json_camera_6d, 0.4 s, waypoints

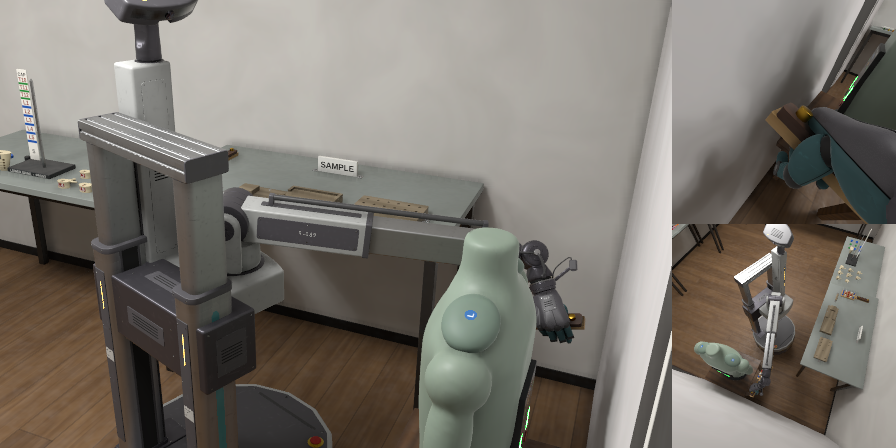R 577 291 1748, 42 82 39, -13 48 -87, 0, tips 17 46 112, 19 31 75, 5 29 74, -6 28 67, -15 22 67. Base. Camera 1673, 2 -92 -40
{"arm": {"position": [0.577, 0.291, 1.748], "rotation": [0.896, -0.315, -0.312, -0.131, 0.484, -0.865], "gripper": 0.000, "thumb": [0.017, 0.046, 0.112], "index": [0.019, 0.031, 0.075], "middle": [0.005, 0.029, 0.074], "ring": [-0.006, 0.028, 0.067], "little": [-0.015, 0.022, 0.067]}, "base": [0.000, 0.000, 0.000]}

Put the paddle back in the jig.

{"arm": {"position": [0.544, 0.200, 1.840], "rotation": [0.934, -0.334, -0.125, 0.079, 0.535, -0.841], "gripper": 0.000, "thumb": [0.017, 0.048, 0.111], "index": [0.018, 0.031, 0.077], "middle": [0.005, 0.028, 0.074], "ring": [-0.007, 0.028, 0.063], "little": [-0.012, 0.021, 0.063]}, "base": [0.000, 0.000, 0.000]}
